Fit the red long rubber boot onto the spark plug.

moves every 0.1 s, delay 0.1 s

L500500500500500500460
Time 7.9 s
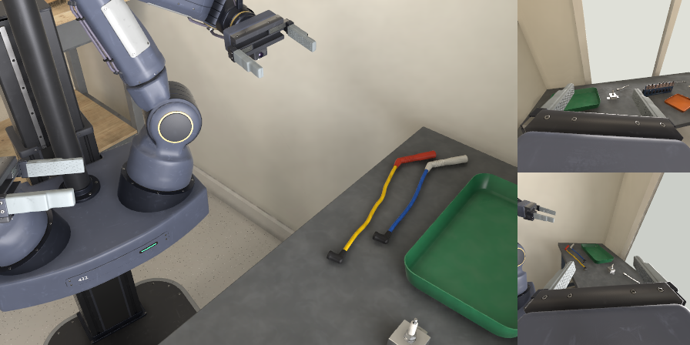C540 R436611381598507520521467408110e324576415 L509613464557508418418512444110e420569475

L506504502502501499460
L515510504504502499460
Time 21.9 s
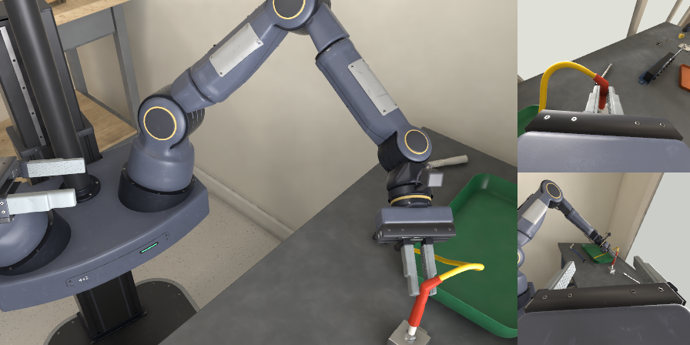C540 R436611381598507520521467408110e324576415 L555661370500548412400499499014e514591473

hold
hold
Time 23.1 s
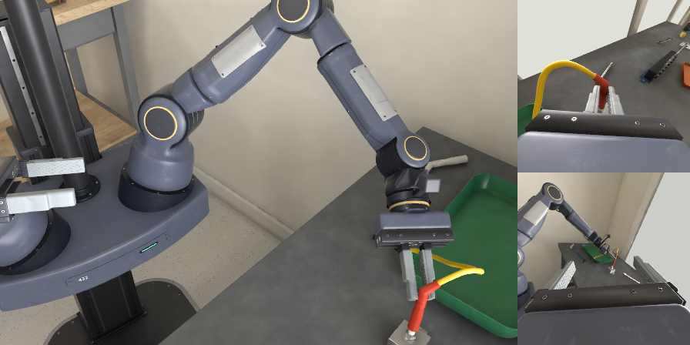C540 R436611381598507520521467408110e324576415 L555665370501547412400500499014e516594473

L499519500
L499522500
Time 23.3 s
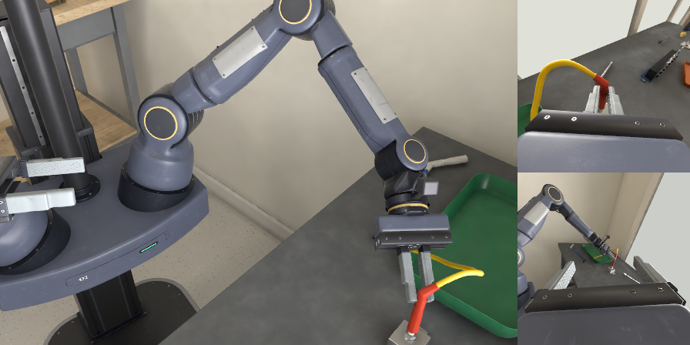C540 R436611382598507520521466408110e324576415 L555666370501546411400500499015e517595474

L499524501
L499521501
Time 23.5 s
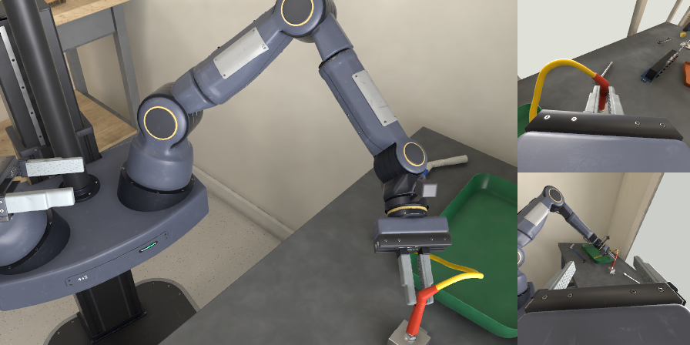C540 R436611382598507520521467408110e324576415 L555668370501545411400500499014e518597474

hold
hold
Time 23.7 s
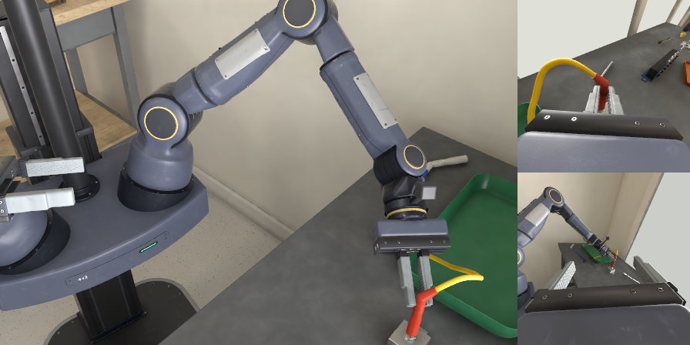C540 R436611382598507520521466408110e324576415 L555668370501544410400500499014e518597474

L499519501
hold
L499518501
L499514501
L499509501
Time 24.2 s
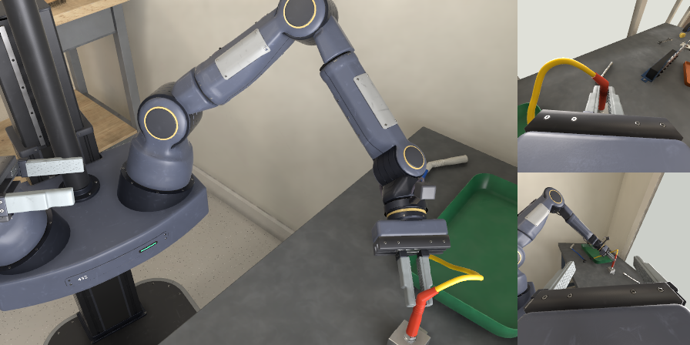C540 R436611382598507520521467408110e324576415 L555668370501544410400500499014e518597474

L499505501
L499501501
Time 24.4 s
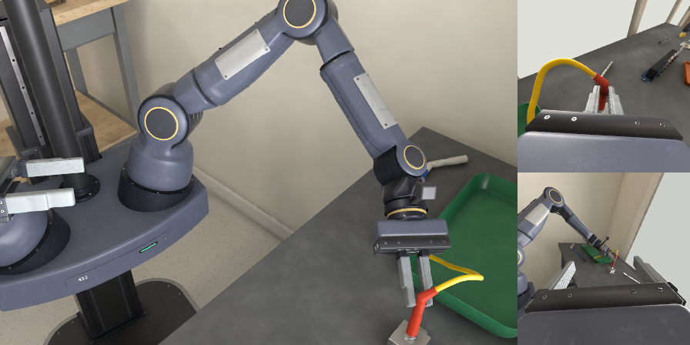C540 R436612381598507520521467408110e324576415 L555668370501545411400500499014e517596474

L499498501
L499496501
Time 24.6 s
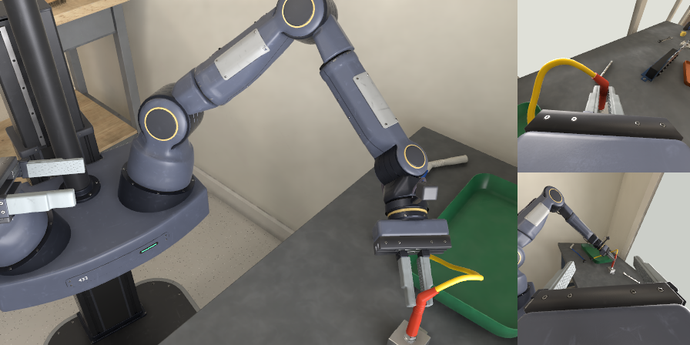C540 R436612381598507520521467408110e324576415 L555668370500547412400499499014e517595473

hold
hold
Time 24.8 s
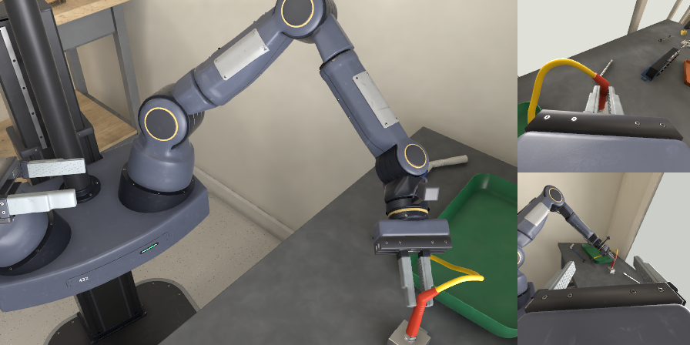C540 R437611381598507520521467408110e324576415 L555668370500548412400499499014e516595473

L498496502500500500514
hold
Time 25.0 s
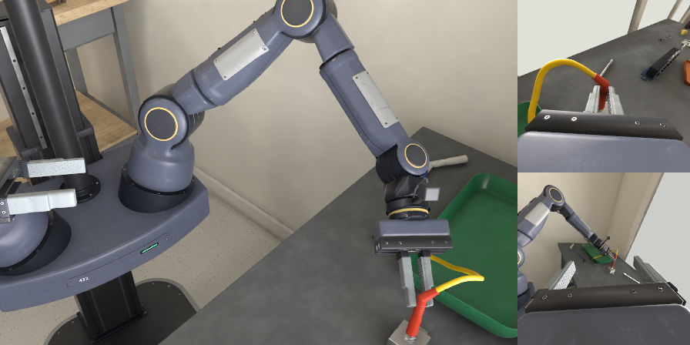C540 R437611381598507520521467408110e324576416 L555668370500548412400499499014e516595473

hold
hold
hold
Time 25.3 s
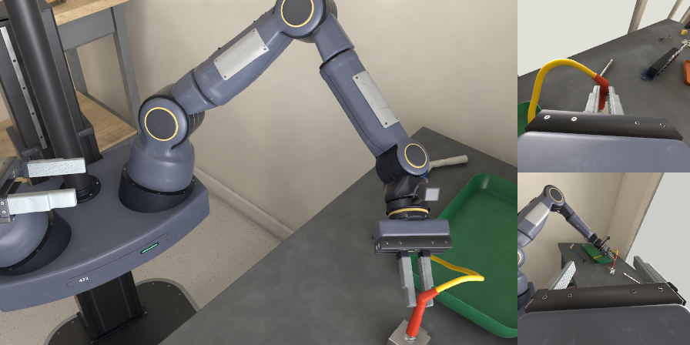C540 R436611381598507520521467408110e323576416 L555667370500548412400499499025e516594473

hold
L500499501500500500522
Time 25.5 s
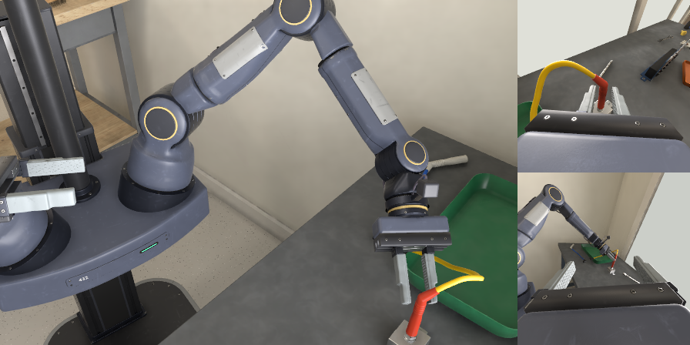C540 R436611381598507520521467408110e324576415 L555667370500548412400499499028e516594473

L500495508
L499490518
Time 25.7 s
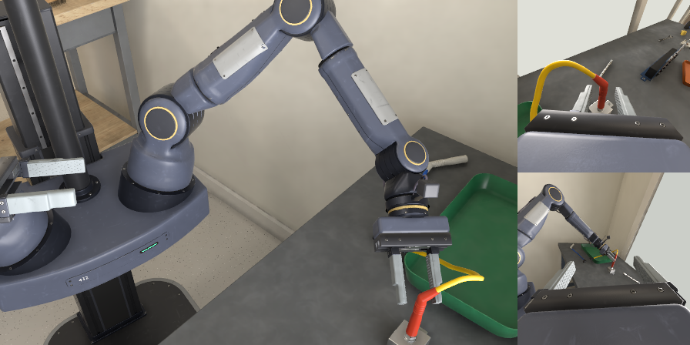C540 R436611381598507520521467408110e324576415 L555666371500548412400499499050e515594474

L499483528
L499478534
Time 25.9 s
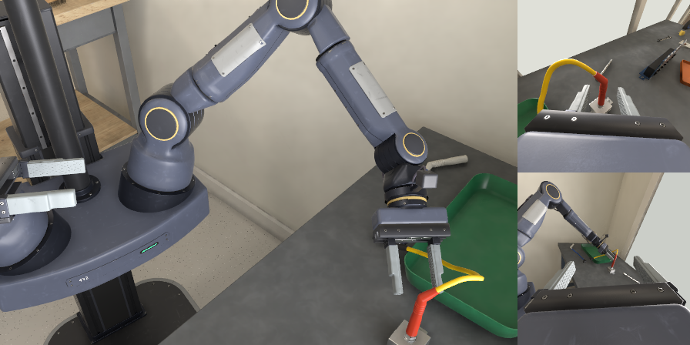C540 R436611381598507520521467408110e324576415 L555663376500548412400499499050e513591477

L499476534
L499476530
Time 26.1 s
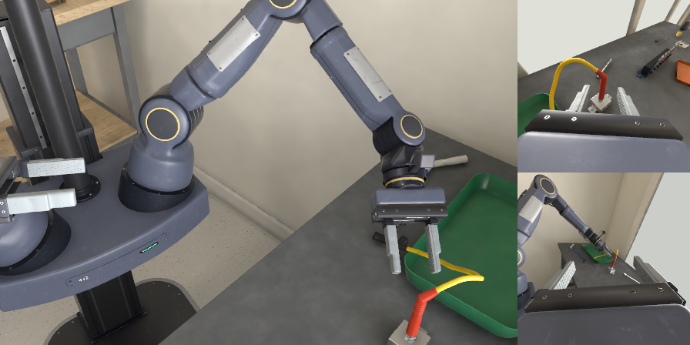C540 R436611381598507520521467408110e324576415 L555658384501548412400499499050e508586481

L499479523
L499483516
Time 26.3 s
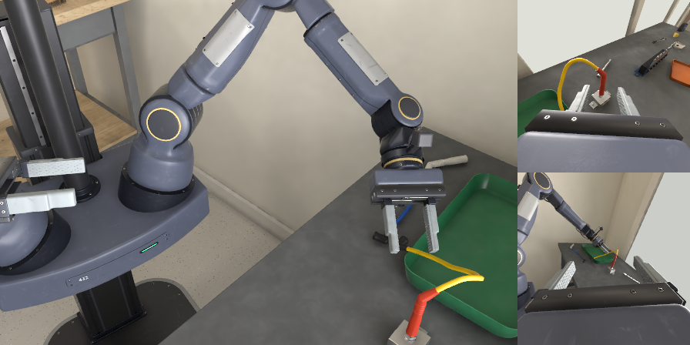C540 R436611381598507520521467408110e324576415 L555654389501548412400499499050e505583483

L499491509
hold
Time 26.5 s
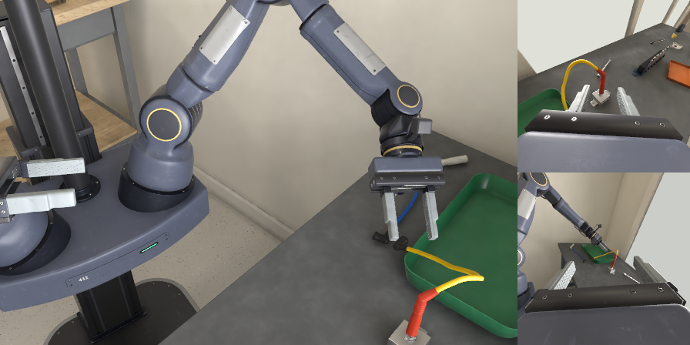C540 R436611381598507520521467408110e324576415 L555651391500548412400499499050e503582484

hold
L500499500
hold
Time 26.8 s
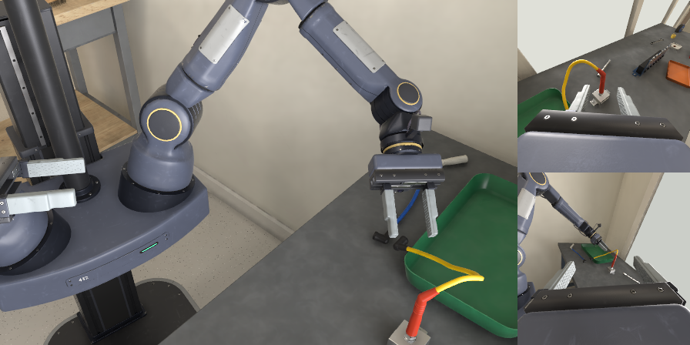C540 R436611381598507520521467408110e324576415 L555652391500548412400499499050e503582484

hold
hold
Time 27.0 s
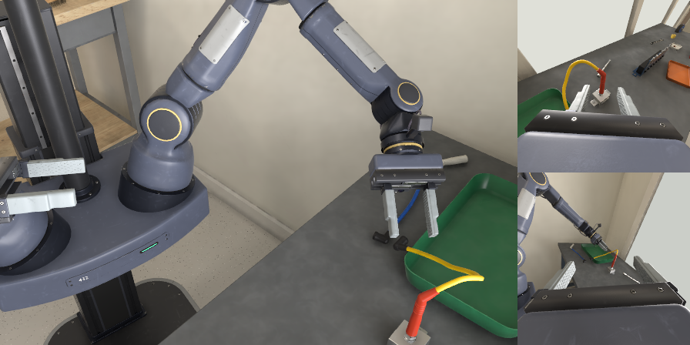C540 R436611381598507520521467408110e324576415 L555651391500548412400499499050e503582484

hold
hold
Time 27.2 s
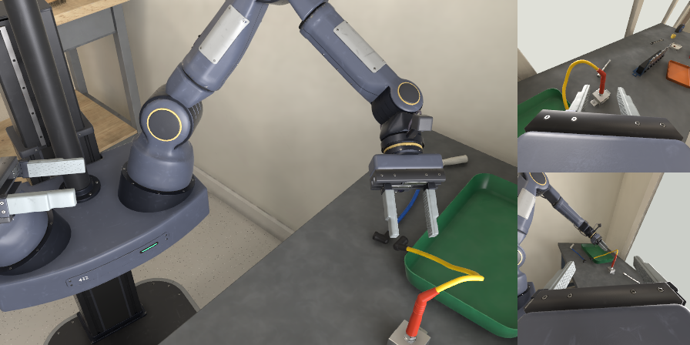C540 R436611381598507520521467408110e324576415 L555651391500548412400499499050e503582484

hold
hold
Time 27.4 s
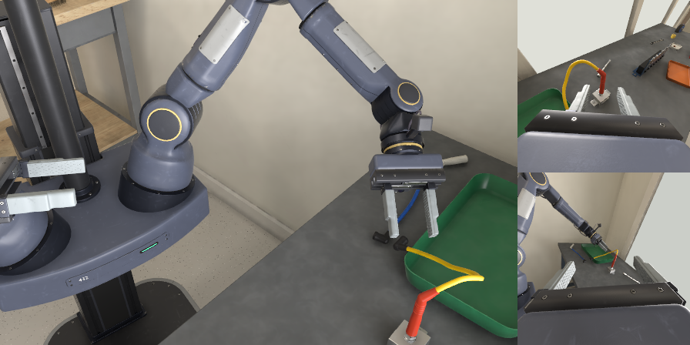C540 R436611381598507520521467408110e324576415 L555651391500548412400499499050e503582484

hold
